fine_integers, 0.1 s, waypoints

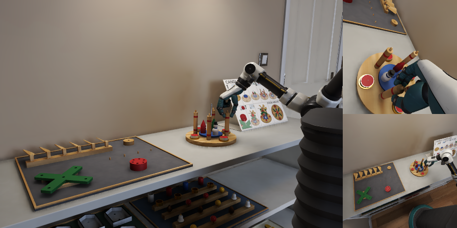R 530 -307 946, -2 2 -100, 90 44 -1, 18, tips 15 30 124, 24 63 125, 6 63 125, -10 41 64, -21 39 58. Base. Camera 33 871 1205, 56 -81 -20, -82 -57 0
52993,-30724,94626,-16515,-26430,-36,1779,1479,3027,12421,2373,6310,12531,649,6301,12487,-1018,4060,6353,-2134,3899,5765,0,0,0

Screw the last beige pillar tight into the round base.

53061,-30759,94663,-9891,-29577,-381,0,1518,3432,12419,2373,5810,12531,669,5906,12481,-1023,4046,6582,-2081,3884,6007,-50,-39,-13
